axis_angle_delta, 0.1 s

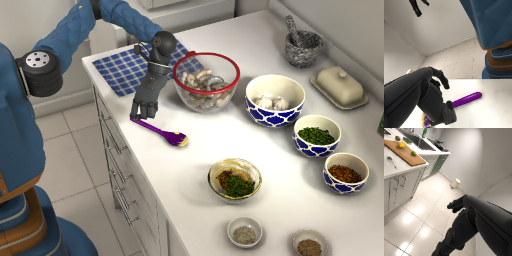R 432 16 269, 0 0 -100, 100 0 0, 96, tips 17 -13 122, 29 106 124, 6 107 125, -18 107 121. L 181 506 53, 0 0 -100, -64 76 1, 16, tips 17 -24 108, 26 -69 109, 6 -44 75, -13 -40 67. Camera 1191 163 1003, -65 32 -69, 44 90 0

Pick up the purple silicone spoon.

right position: 0.0 0.0 0.0; rotation: 0.75 -0.58 -0.32 0.1
left position: 0.0 0.0 -1.2; rotation: 0.06 0.88 -0.47 0.1; gripper: 1.6; thumb: 0.0 0.0 0.0; index: 0.0 0.0 0.0; middle: 0.0 0.0 -0.1; ring: 0.0 0.0 -0.1
